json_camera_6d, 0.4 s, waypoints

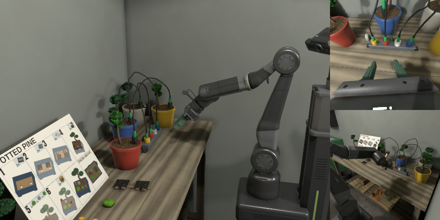R 56 71 1633, -69 66 29, 10 -32 94, 50. Base. Camera 692, -1 -95 -32
{"arm": {"position": [0.056, 0.071, 1.633], "rotation": [-0.714, -0.683, -0.154, 0.100, -0.317, 0.943], "gripper": 0.050}, "base": [0.000, 0.000, 0.000]}

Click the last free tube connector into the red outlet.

{"done": true}
